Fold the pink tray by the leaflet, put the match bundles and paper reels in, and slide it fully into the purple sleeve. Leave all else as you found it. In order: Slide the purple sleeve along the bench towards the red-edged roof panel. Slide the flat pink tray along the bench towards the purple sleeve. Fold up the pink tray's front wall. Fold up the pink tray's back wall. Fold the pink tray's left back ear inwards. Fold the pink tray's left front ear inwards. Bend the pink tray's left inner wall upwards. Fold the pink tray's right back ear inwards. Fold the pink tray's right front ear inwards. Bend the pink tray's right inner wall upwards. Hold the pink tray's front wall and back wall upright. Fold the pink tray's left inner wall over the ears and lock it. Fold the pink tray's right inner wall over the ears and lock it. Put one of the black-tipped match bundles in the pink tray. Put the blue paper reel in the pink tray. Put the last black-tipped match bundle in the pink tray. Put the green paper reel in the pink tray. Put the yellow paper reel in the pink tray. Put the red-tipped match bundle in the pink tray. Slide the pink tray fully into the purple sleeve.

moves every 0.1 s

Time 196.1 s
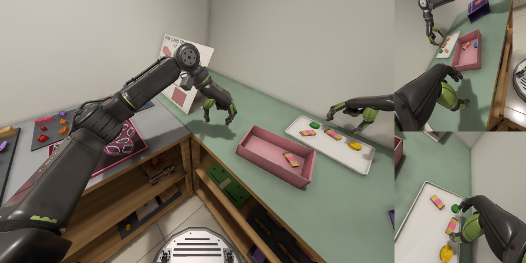C545 R637584341499600500461500592066t515506625i524588626m506587625r490540566l479539559e631557250 L518577339501600498401502514056t515489625i524418625m507417625r490460566l478461560e435558311 E500545

R505498502
hold
hold
hold
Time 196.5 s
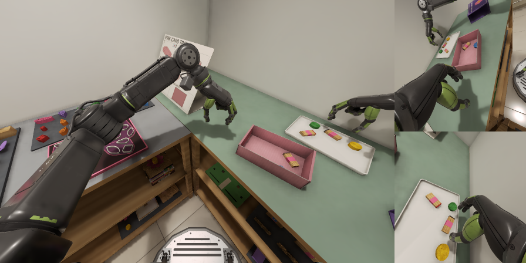C545 R639584342500600500462500593067t515506625i524588626m506587625r490540566l479539559e630557252 L518577339501600498401502514056t515489625i524418625m507417625r490460566l478461560e435558311 E500545

hold
R500513499500502500500
R501527499500504500500
R501529499
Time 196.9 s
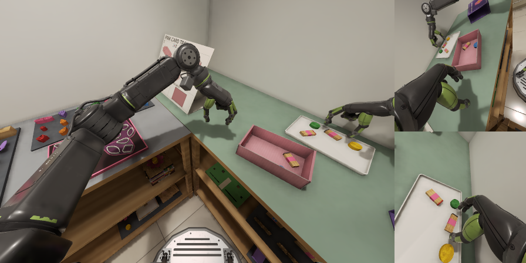C545 R639592342500600499465500594067t515506625i524588626m506587625r490540566l479539559e631558250 L518577339501600498401502514056t515489625i524418625m507417625r490460566l478461560e435558311 E500545

R500523499
R500512499
R499503499
hold
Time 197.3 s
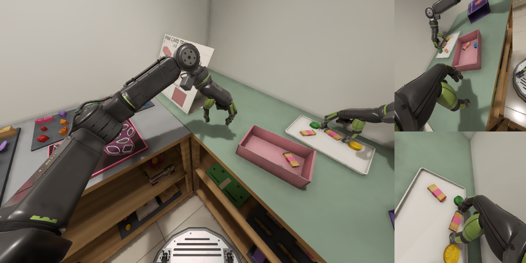C545 R639597342499600500465500594067t515506625i524588626m506587625r490540566l479539559e631558248 L518577339501600498401502514056t515489625i524418625m507417625r490460566l478461560e435558311 E500545

Rt500506500i500495500m500494500
Rt500511500i500489500m500489500
Rt500502500i499500500m500499500
Rt500506500i500498500m500498500r500500499l500500499
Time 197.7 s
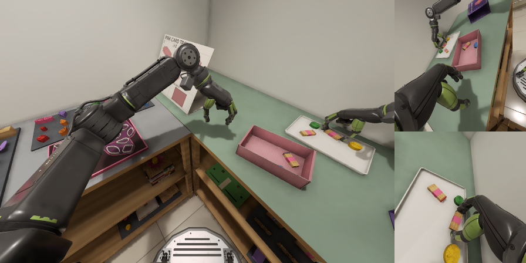C545 R639597342499600500465500594056t515512625i523583626m506582626r490540566l479539559e631558248 L518577339501600498401502514056t515489625i524418625m507417625r490460566l478461560e435558311 E500545

Rt500510499i500497500m500496499r500500497l500500497
Rt501512499i500493500m500493499
Rt501511498i499494499m500493498r500500497
Ri499493499m500492499r500500497l501501498
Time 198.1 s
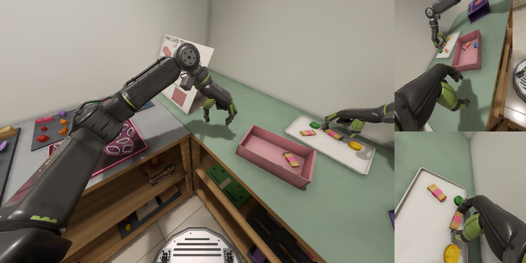C545 R639597342499600500465500594051t515515624i523581626m506580625r490540562l479540556e631558248 L518577339501600498401502514056t515489625i524418625m507417625r490460566l478461560e435558311 E500545

Rt500511499l501501498
Ri500495500m500494499r500500497l500501498
Rt500512499r500500497l500500498
hold
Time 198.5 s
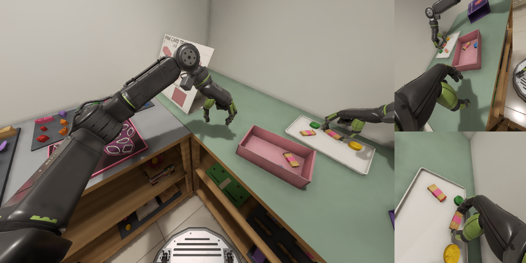C545 R639597342499600500465500594051t515514624i524580626m507580625r491540559l479541553e631558248 L518577339501600498401502514056t515489625i524418625m507417625r490460566l478461560e435558311 E500545

Rr500501498l500500498
R499496499
R495484498501499499500
R489472496501498499500r499501499l500501499
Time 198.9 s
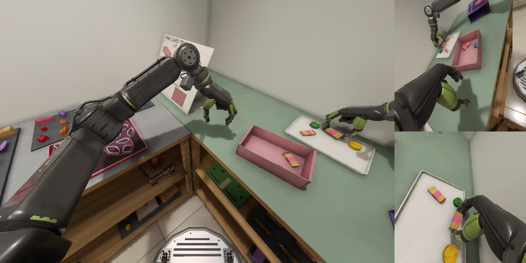C545 R638593341500600500465500594051t515514624i524580626m507580625r491541557l479541552e631558248 L518577339501600498401501514056t515489625i524418625m507417625r490460566l478461560e435558311 E500545

R478465491500495500500
R467466487500492500500
R459476484500491500500r500501499
R453488482499491500500
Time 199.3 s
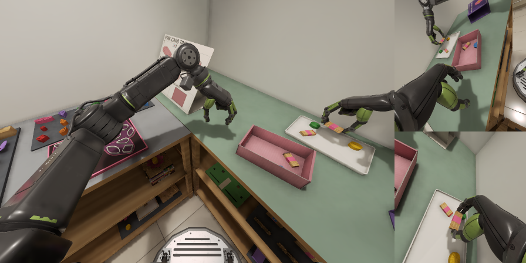C545 R623581336501600500454500589051t515514624i524580626m507580625r490542556l478542551e632555245 L518577340501600498401502514056t515489625i524418625m507417625r490460566l478461560e435558311 E500545

R450495482500491501500
R450498482500491501500
R450499482500491500500
R450499482500491500500
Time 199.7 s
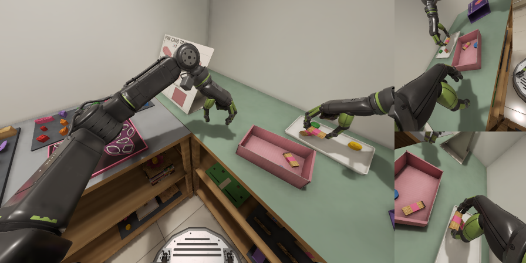C545 R602580328501600501442500582051t515514624i524580626m507580625r490542556l478542551e633554240 L518577340501600498401502514056t515489625i524418625m507417625r490460566l478461560e435558311 E500545

R450499482499491501500
R450499482499491501500
R450499482500491501500
R451499481500491501500
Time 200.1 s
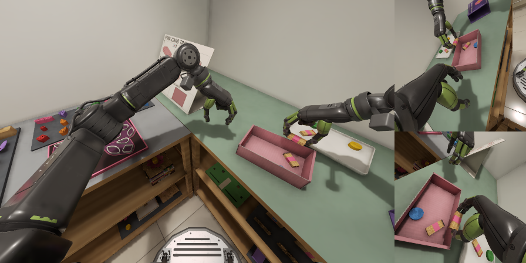C545 R580581320500600500432500573051t515514624i524580626m507580625r490542556l478542551e633554241 L518577340501600498401502514056t515489625i524418625m507417625r490460566l478461560e435558311 E500545

R451499481500491500500e498501512 Le501500501
R451500482500491500500e498502518
R452503483500492501500e496504520
R457511484500492501500
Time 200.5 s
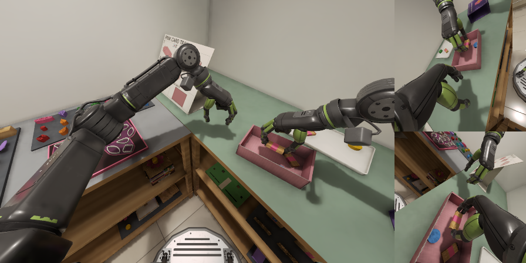C545 R562581314500600500424500565051t515514624i524580626m507580625r490542556l478542551e631555248 L518577340501600498401501514056t515489625i524418625m507417625r490460566l478461560e435558311 E500545

R472524490
R489535495
R497531498500500500500
R499522499
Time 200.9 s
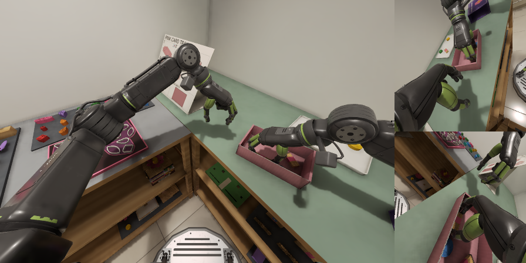C545 R554595311500600500421500562051t515514624i524580626m507580625r490542556l478542551e631558249 L519577340501600498401501514056t515489625i524418625m507417625r490460566l478461560e435558311 E500545

R499511499
hold
hold
Rt502512499r500501500
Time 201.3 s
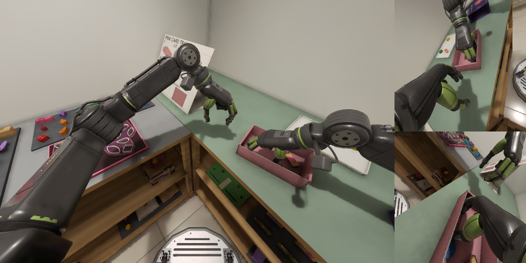C545 R554597311500600500421500562051t515514624i524580626m507580625r490542556l478542551e631559249 L519577340501600498401502514056t515489625i524418625m507417625r490460566l478461560e435558311 E500545

Rt501509499i500496499m500495499
Rt500503500i500499500m500498500
Rt499499500i500501500m500501500r500499500
Rt499497500i500503500m500503500
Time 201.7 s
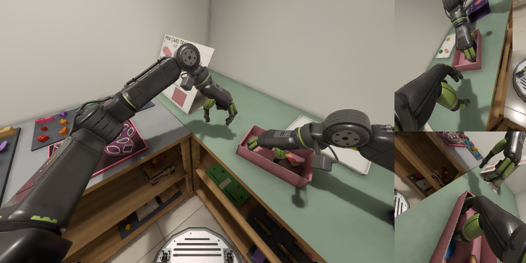C545 R554597311500600500421500562053t515513625i524581626m507581626r490542556l478542551e631559249 L518577340501600498401502514056t515489625i524418625m507417625r490460566l478461560e435558311 E500545

Rt500496500i500505500m500505500
hold
Rt500497500i500502500m500502500r500499502l500499502
Rr500499506l500499503
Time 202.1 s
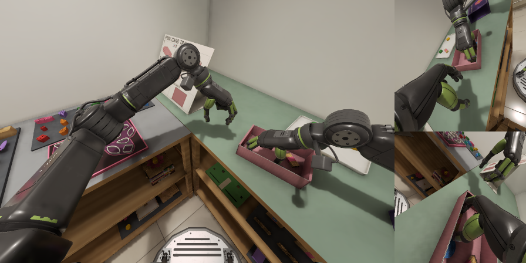C545 R555597311500600500421500562061t515509625i524585626m507585626r490541557l478541552e631559249 L518577340501600498401502514056t515489625i524418625m507417625r490460566l478461560e435558311 E500545

R499497500i500499500l501497504
R499484500l501499505
R501469500t500501500r500500505l501499506
R512462506500501500500m500499500r500500502l500499503
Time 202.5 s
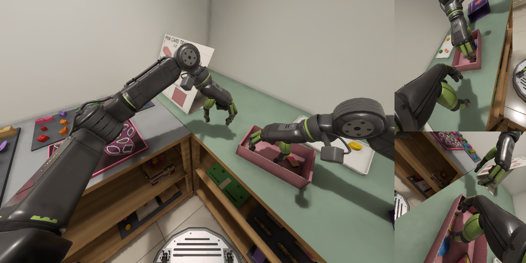C545 R556588312500600500421500562061t515509625i524585626m507585625r490541564l479539559e631558250 L518577340501600498401502514056t515489625i524418625m507417625r490460566l478461560e435558311 E500545

R524464514500503500500r500500503l500500502
R535478521500504500500t500505500i500498500m500497500r500500501
R542493525500504500500t500499500i499500500m500499500
R545500527500504499500t500504500i500498500m500497500
